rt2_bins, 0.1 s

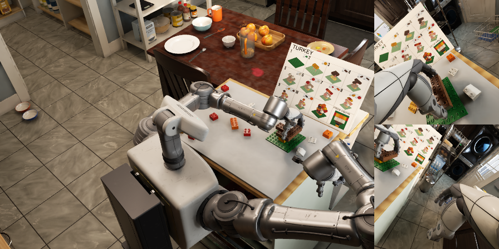R 503 -260 156, 0 0 -100, 100 0 0, 74, tips 11 6 134, 25 96 135, 7 96 135, -11 43 71. L 685 62 81, 1 1 -100, -100 -8 -1, 89, tips 10 2 134, 26 -104 135, 7 -104 135, -11 -46 60. Base. Camera -313 -732 1291, 38 64 -67, 80 -59 -11

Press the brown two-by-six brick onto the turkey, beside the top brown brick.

0 128 128 128 128 128 128 71 128 128 128 128 128 128 128 128 128 128 128 128 128 128 128 128 128 128 71 128 128 128 128 128 128 128 128 128 128 128 128 128 128 128
